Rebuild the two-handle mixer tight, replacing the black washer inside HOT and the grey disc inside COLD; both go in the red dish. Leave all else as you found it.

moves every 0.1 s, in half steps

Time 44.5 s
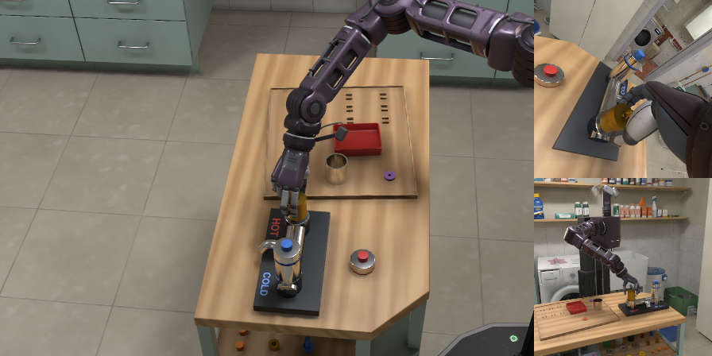C546 R494805531500600501456501410050t512508604i520571606m505570605r492534555l482533550e546729590

R504498499498554498500e502470504
R504498498498554498500
R504500498500554500500
R502500498500554500500
R500500500500556500500
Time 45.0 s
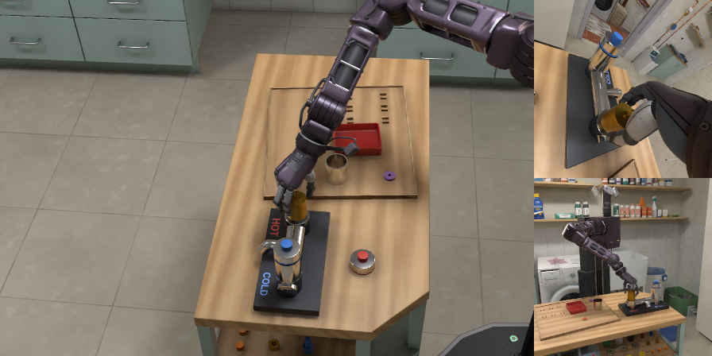C546 R494805531501600500421501439050t512508604i520571606m505570605r492534555l482533550e547726591

R500498500502576500500e504538501
R498498500502600502500
R498498500500618502500
R500498498500624502500e456520439
R501500496500618500500e446496420
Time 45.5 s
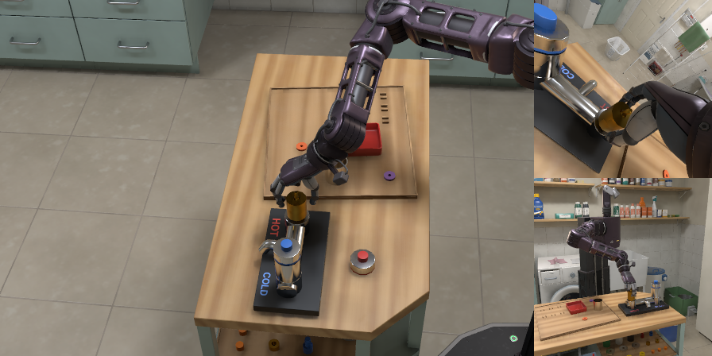C546 R494805532501600499402501517050t512508604i520571606m505570605r492534555l482533550e543734585

R501502496502612500500e439462403
R502500498502608500500
R500496502504616499500
R498494502504602499500e465436385
R498492500502560502500
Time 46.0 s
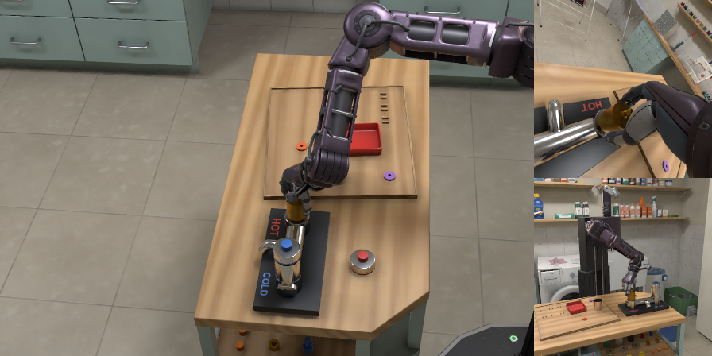C546 R494806531500600500456500590050t512508604i520571606m505570605r492534555l482533550e530722558

hold
hold
hold
Rt500505500i500496500m501495500
Ri500495500
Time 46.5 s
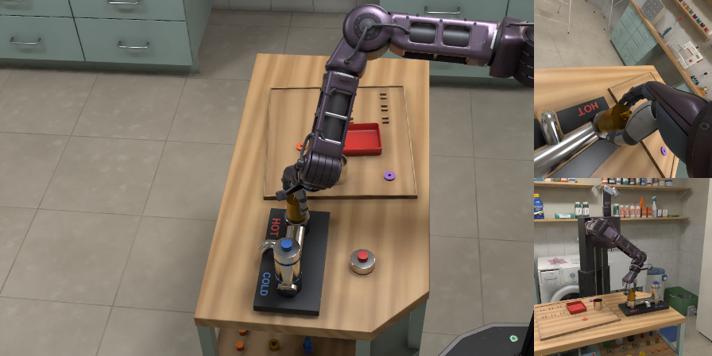C546 R494805532500600500464500593048t512509604i520570606m505570605r492534555l482533550e530721556

Rt500505500m500495500
Rt500504500i500495500m500495500
Rt500499500i500495500m500495500
Ri500494500m500495500
Ri500494500m500495500
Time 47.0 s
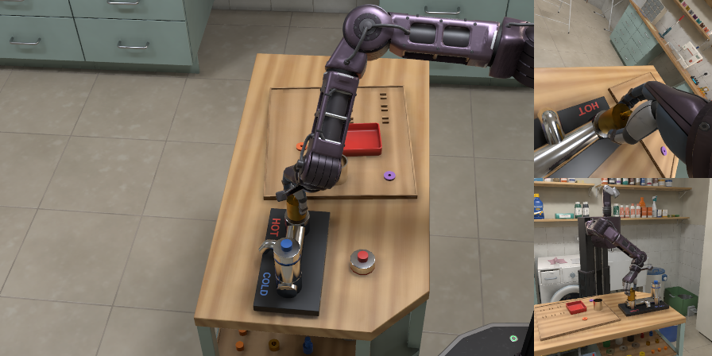C546 R494805532500600500464500593038t512511604i520563606m505562606r492534555l482533550e530721556

R502498500t501502500i500498499m500498499
Rt501510499i499496499m500496498r500500499l500500499
Rt501517497i499494498m500494497r500500497l500500498
R502498498500496500500t501520496i499492498m500492497l501500498
R500498500500458500500t501513499i499493499m500493499l501500498
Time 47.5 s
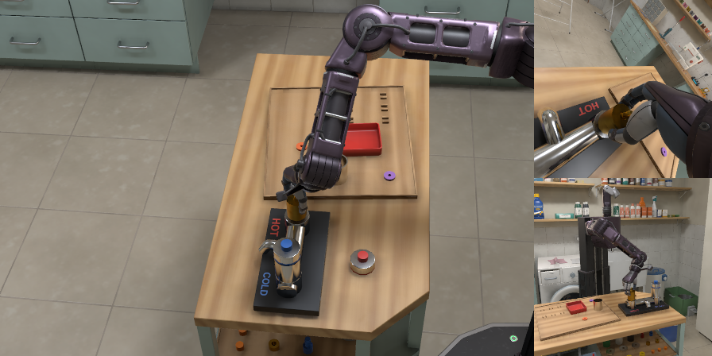C546 R493805532500600500461500592035t512513604i520561605m506560605r492534553l482533548e530721556

R500498502500412500500r500500498l501500498
R500500502500382500500r500500498e530498593
R502500498500376500500t501515498r500500498l500500498e543532616
R502500498498376500500t500517497i500492499m499493498r500500498l500500498e559556630
R502500498498378500500t500518496i500491498m499492497r500500498
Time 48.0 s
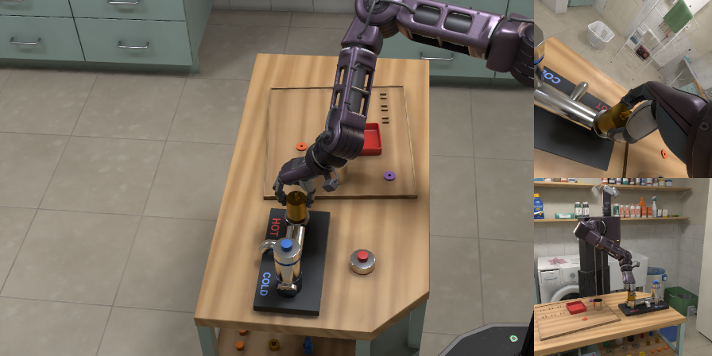C546 R493805532501600500402501518034t514513605i520561606m505560605r492534550l482533545e538724578

R504500498500378500500t499518496i499490498m500491497r500500498l500500498
R504500498500380500500e542504559
R504500498498402500500r500501499l500501499
R504500499498432500500
R504500499498450500500
